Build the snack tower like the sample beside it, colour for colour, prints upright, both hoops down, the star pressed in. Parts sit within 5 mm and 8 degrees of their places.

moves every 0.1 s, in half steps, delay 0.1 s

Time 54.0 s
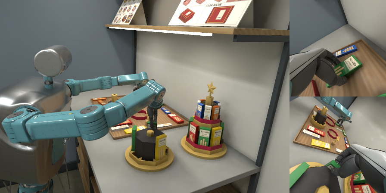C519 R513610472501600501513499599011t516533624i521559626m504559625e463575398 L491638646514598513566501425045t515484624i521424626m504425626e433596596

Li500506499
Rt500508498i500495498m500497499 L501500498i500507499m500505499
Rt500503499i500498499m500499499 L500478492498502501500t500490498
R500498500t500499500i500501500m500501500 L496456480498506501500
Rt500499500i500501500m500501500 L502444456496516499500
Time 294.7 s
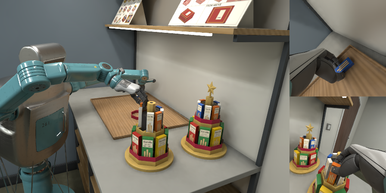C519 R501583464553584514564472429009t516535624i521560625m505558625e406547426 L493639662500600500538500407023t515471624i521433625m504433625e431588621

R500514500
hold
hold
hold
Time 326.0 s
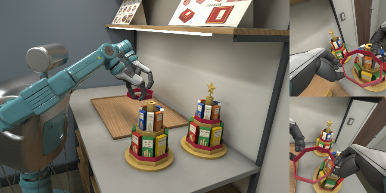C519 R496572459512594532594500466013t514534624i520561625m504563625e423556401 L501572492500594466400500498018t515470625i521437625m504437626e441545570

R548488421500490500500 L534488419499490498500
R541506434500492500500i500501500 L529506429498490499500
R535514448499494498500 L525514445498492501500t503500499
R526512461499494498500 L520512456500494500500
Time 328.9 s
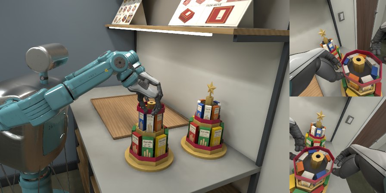C519 R508580437509596526596498473015t514533624i521563625m504563625e423563395 L511582471503591458400499491018t515470624i521437625m504437626e447551550

R500518500510500499500 L501504498510500499500t503500500
R500512500508500500500 L499504498508500500500
R501508502
hold
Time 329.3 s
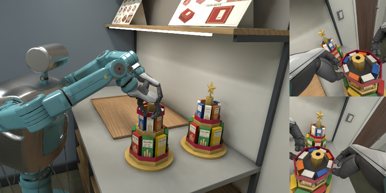C519 R508583437509594532596500473015t514533624i521563625m504563625e423567392 L511583471503594465400500491018t515470624i521437625m504437626e446550547

hold
hold
R501524502 L501524498
R501548502 L501548498
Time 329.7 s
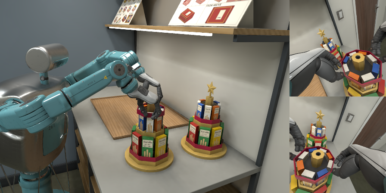C519 R508584437510594532596499473015t514533624i521563625m504563625e423567392 L511584471503594466400500491018t515470624i521437625m504437626e446550547

R501564502e497522484 L502564499498500499500
R501562502 L500562500
R499552502 L500554500
R499540502 L501540498
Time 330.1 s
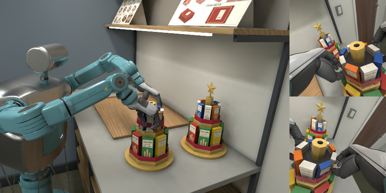C519 R508596438509594532596500473015t514533624i521563625m504563625e422571389 L511596471504594465400501491018t515470624i521437625m504437626e449553550

R501522502 L499522498
hold
hold
L501500498
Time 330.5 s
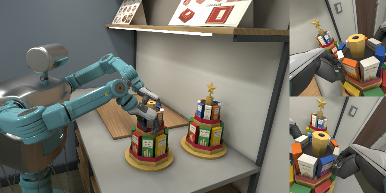C519 R508600438510594532596500473015t514533624i521563625m504563625e422574388 L511600471504594465400500491018t515470624i521437625m504437626e450555550

hold
R499500498 L501500502
R498500492 L500500508e497492503
R497496482 L501496518t502501500
R498488473 L502486527t500501500
R497472468t500498500 L503472532t498500500
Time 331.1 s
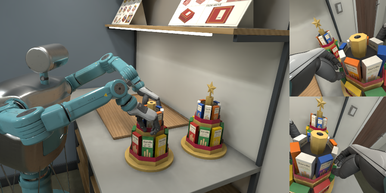C519 R508600436509594532596500473015t515532624i521563625m504563625e421574387 L511600472504593465400501491019t517470624i521437625m504437626e449554552

R496454466 L504452534
R496436464 L502436535
R496424464e493464506 L502424535
R496436474 L502436529
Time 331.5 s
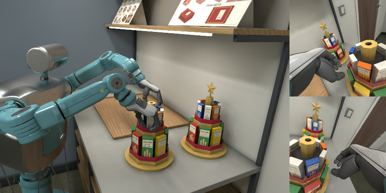C519 R507591429509594532596500473017t515530624i521563625m504563625e419572386 L512591479504593465400501491019t516470624i521437625m504437626e448552557

R499468488 L500468515
R501494496
hold
hold
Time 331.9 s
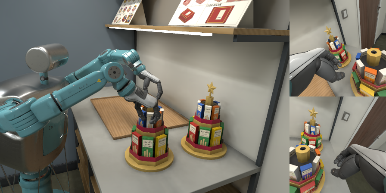C519 R507583425509594532596500473017t515530624i521563625m504563625e418567387 L512583483504594465400500491019t516470624i521437625m504437626e446549559

R500470500 L500470500
R500442500 L500442500e488480481
R501426502 L500428500
R498432501 L498434501
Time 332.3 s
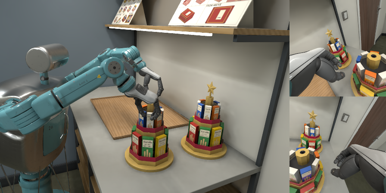C519 R507577425509594532596500473017t515530624i521563625m504563625e419565389 L513577483504593465400500491019t516470624i521437625m504437626e445548557

R500460500 L500458500
R500486500
hold
hold
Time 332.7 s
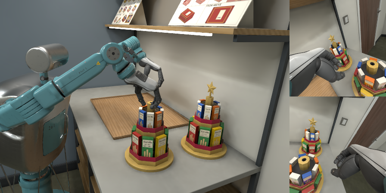C519 R507568425509594532596500473017t515530624i521563625m504563625e420560393 L512568483504593465400500491019t516470624i521437625m504437626e443545554

hold
B500500504
B500500516
B500500532
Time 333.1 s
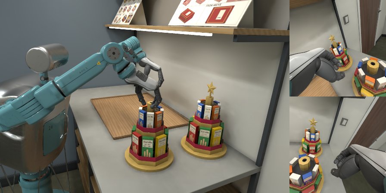C519 R507567427509594533597500474017t515530624i521563625m504563625e421560393 L512568484504594465401501490019t516470624i521437625m504437626e443545554

R501500504 B500500547
B500501558
B500501565
B500500567
